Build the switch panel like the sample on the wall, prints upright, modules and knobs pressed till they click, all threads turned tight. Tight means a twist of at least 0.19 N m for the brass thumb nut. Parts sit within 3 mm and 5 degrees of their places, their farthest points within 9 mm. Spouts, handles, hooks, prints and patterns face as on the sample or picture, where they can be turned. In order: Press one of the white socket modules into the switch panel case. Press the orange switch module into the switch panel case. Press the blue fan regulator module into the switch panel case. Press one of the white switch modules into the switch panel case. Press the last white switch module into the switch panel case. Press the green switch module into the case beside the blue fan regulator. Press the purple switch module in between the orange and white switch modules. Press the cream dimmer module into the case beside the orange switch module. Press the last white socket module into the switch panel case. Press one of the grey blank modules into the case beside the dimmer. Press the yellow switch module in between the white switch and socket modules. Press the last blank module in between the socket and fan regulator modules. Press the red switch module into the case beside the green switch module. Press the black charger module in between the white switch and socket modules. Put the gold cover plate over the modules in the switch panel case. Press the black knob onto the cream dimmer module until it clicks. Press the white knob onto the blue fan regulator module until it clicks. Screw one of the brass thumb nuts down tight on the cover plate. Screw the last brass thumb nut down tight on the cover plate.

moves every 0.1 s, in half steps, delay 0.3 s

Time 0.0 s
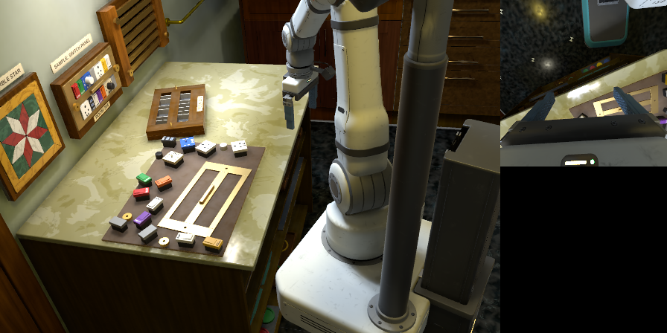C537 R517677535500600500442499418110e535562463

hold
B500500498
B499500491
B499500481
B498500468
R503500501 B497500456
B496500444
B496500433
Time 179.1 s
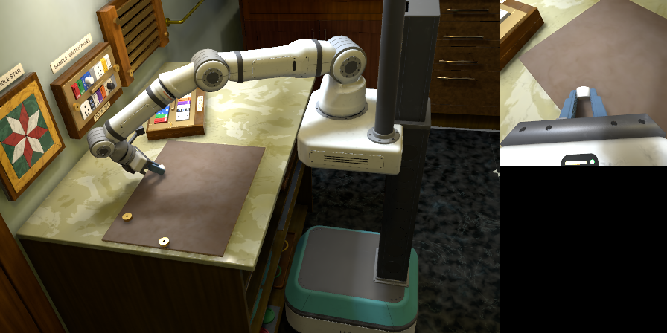C537 R406731558553576537558500419024e457647560

R502494499460462539500
R502496499454460540500
R501498497449460536500
R501498497447460532500
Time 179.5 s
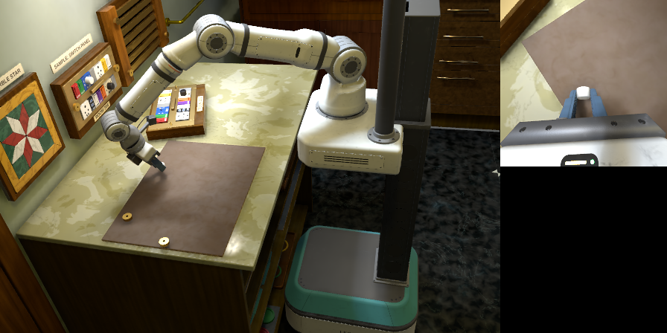C537 R406728558532590531571499429024e463624561

R501498497447460528500
R500498500448462522500
R499498503451464519500
R500500500447464516500
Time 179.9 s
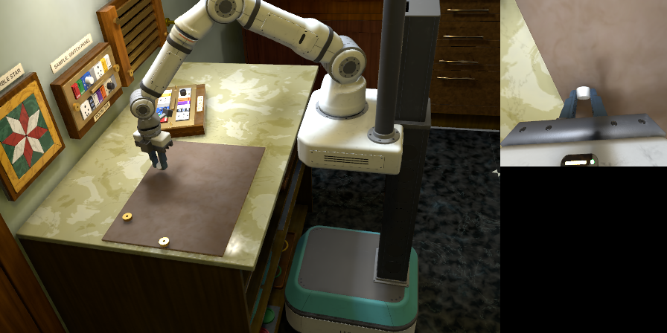C537 R406727557502600501588499453024e471604570

R502502499442462512500
R499502498441462510500
R497504499444464506500
R499508498454470503500
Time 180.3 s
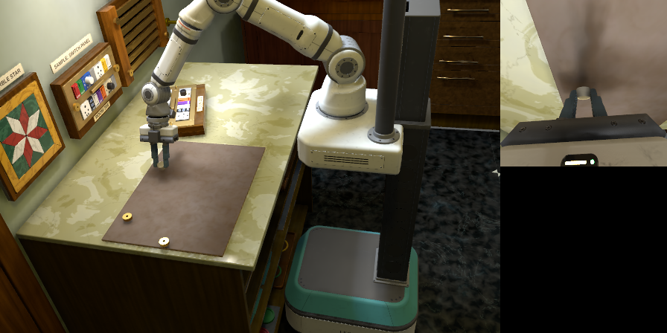C537 R407727557493591460598499481024e472601582

R500510500468478500500
R502508499481486499500
R502506499491494500500
hold
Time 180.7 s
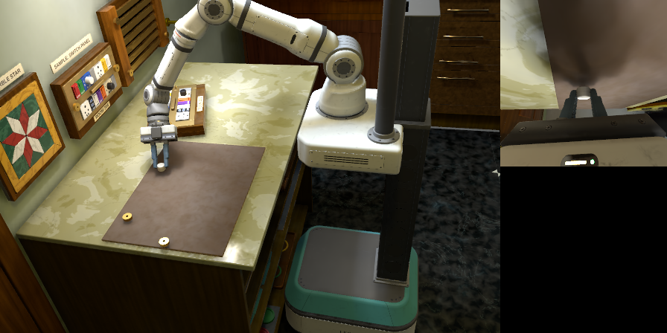C537 R406728557503571429600500504024e465613594

hold
hold
R500502500502500499500
R500504500507500501500
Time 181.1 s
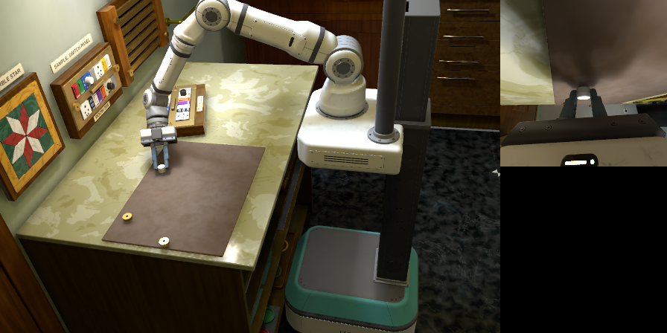C537 R406729557506566425600500508024e462618596

R500506500512500500500
R500504500514500501500
R500506500512500500500
R500506500
R502508499
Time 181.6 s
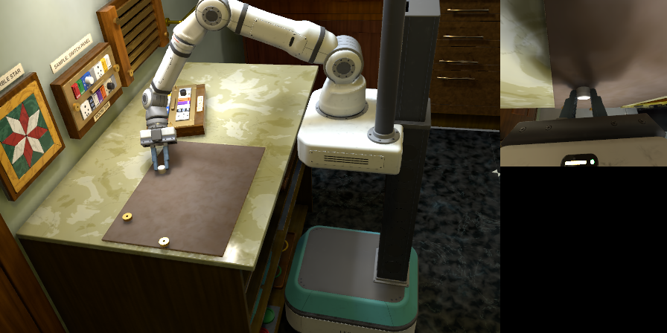C537 R406730557506570429600500508024e463617595

R502508499
R500500500
hold
hold
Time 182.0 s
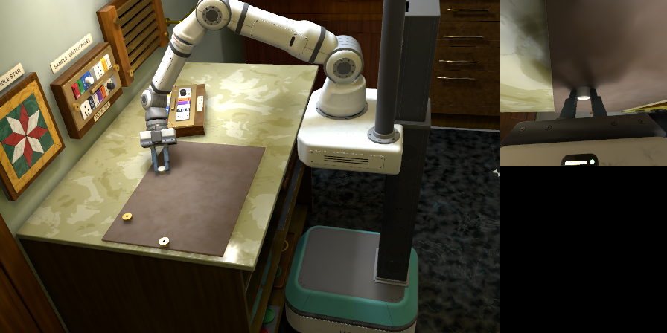C537 R406731557506573432600500508024e463617593

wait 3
R502500499500500500517
R502498499
R502496499503500501500
R500494500505500502500
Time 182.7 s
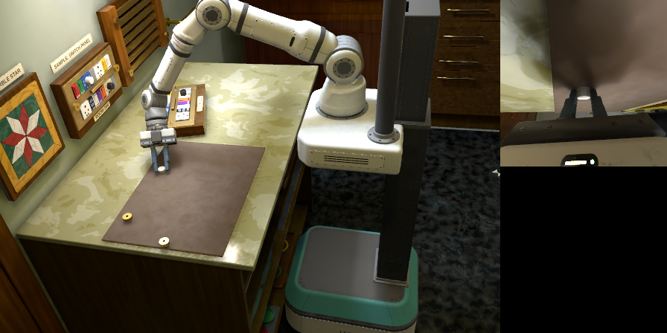C537 R406731557506573432600500508024e463617593

R501490502513500502500
R501484502524500502500
R501480502540498502500
R503480501552500503500
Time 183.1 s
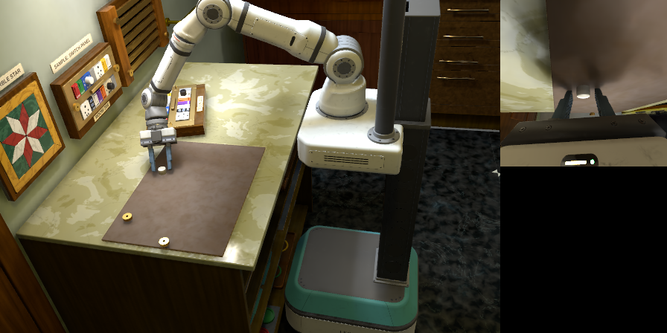C537 R406731557505575434600500508041e463616593

R500480500558500504500
R500480500559500506500
R499484503556500505500
R498490501549500505500
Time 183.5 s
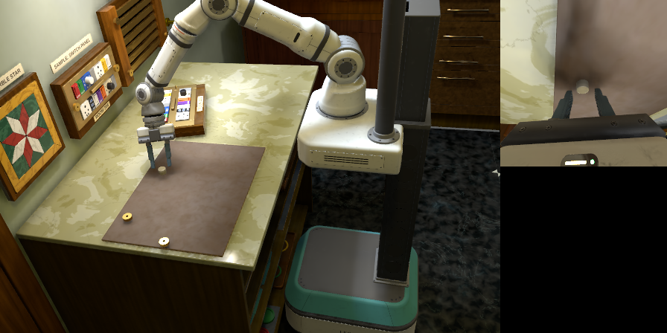C537 R407728558504589454600500509041e468607586

R498496501534500504500
R498498501520500503500
hold
hold
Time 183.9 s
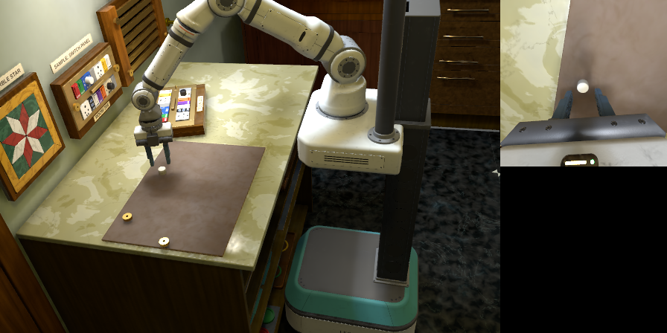C537 R407724558500600494600500509041e473601574

hold
R501506502502500499500
R502512503
R501524502
R501532502
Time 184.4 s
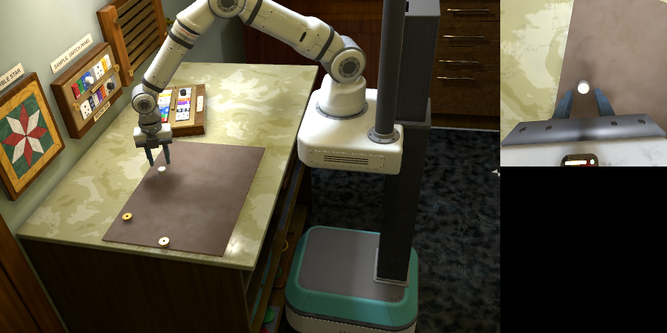C537 R407724558500600500600500509041e473601571

R501530502
R500520500500500500460
R500508500
hold
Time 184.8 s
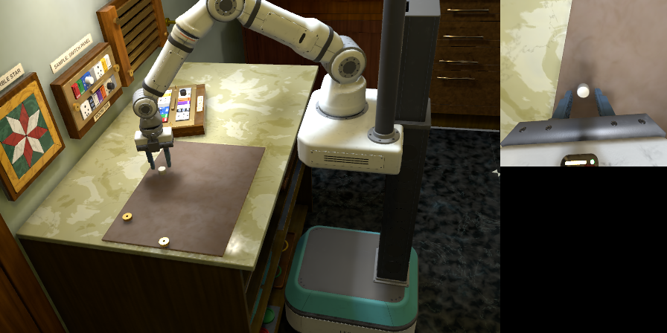C537 R407729558500600501600500509041e471604571

hold
hold
hold
R500498500
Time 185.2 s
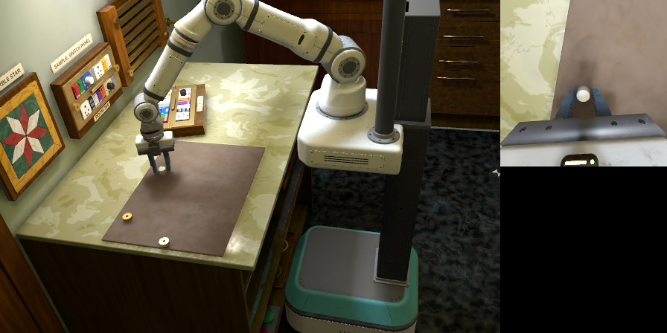C537 R407731558500600501600500509028e470605571

R500490504
R500478512
R495454532
R493436557
